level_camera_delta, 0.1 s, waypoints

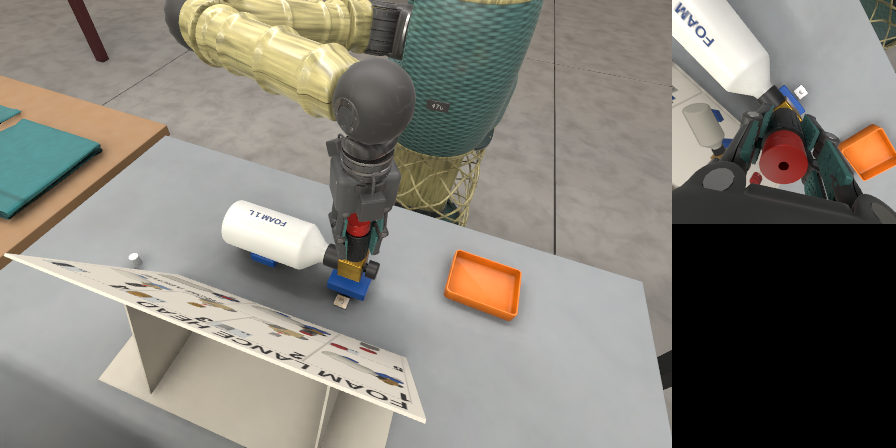R 47 433 342, 0 100 0, 98 0 20, 38. Camera 563, 3 76 65, 100 -4 0

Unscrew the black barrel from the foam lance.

R500497501500501500519
